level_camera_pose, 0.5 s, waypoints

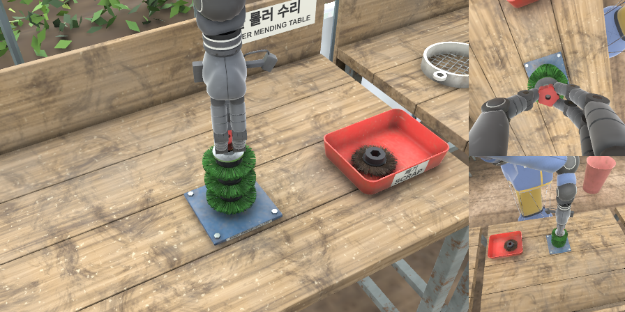R -33 561 681, 0 100 0, 11 0 -99, 21, tips 0 -23 176, 15 21 178, -15 21 178. Base. Camera 746, -3 67 74, 100 4 0
R492640420500600500511500401021t500500500i500500500m500500500 B500500500

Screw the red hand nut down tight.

R492640420500600500425500434007t500515495i500491497m500488496
